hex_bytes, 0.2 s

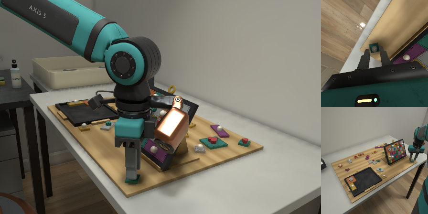R -46 315 531, 0 100 0, 13 0 99, 28. Camera 354, 1 32 95, 100 -3 0

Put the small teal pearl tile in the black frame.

80B801840800800800BCD
